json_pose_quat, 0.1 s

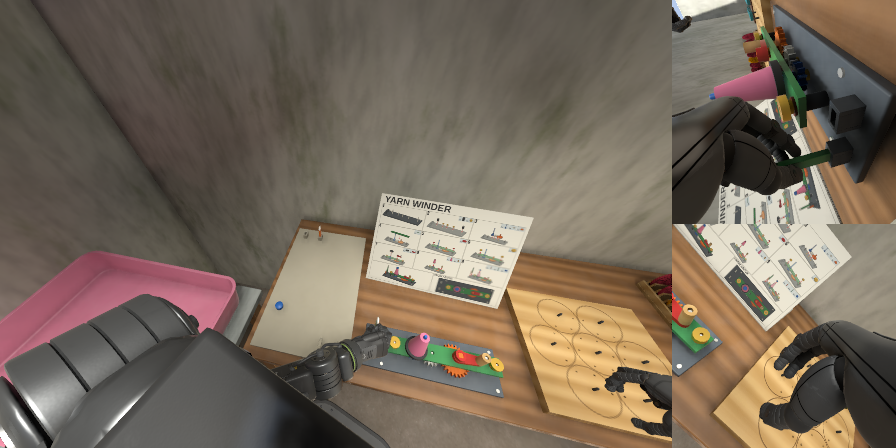R 403 -371 213, 1 0 -100, 90 43 1, 33, tips 12 16 104, 20 62 105, 5 62 105, -9 34 55, -18 33 50. L 363 51 69, 81 21 -54, -30 95 -9, 8, tips 12 -28 105, 20 -48 106, 6 -50 106, -9 -36 47, -18 -35 42. Base. Camera 122 38 699, 61 34 -72, 49 -87 0
{"right": {"position": [0.403, -0.371, 0.213], "rotation": [0.002, 0.536, 0.844, 0.003], "gripper": 0.033, "thumb": [0.012, 0.016, 0.104], "index": [0.020, 0.062, 0.105], "middle": [0.005, 0.062, 0.105], "ring": [-0.009, 0.034, 0.055], "little": [-0.018, 0.033, 0.050]}, "left": {"position": [0.363, 0.051, 0.069], "rotation": [0.478, -0.157, 0.864, 0.033], "gripper": 0.008, "thumb": [0.012, -0.028, 0.105], "index": [0.020, -0.048, 0.106], "middle": [0.006, -0.050, 0.106], "ring": [-0.009, -0.036, 0.047], "little": [-0.018, -0.035, 0.042]}, "base": [0.000, 0.000, 0.000]}

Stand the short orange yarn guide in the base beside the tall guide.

{"right": {"gripper": 0.034, "thumb": [0.012, 0.017, 0.104]}, "left": {"gripper": 0.016, "thumb": [0.013, -0.025, 0.104], "index": [0.019, -0.054, 0.105], "middle": [0.006, -0.054, 0.106], "ring": [-0.009, -0.034, 0.052], "little": [-0.018, -0.034, 0.044]}}
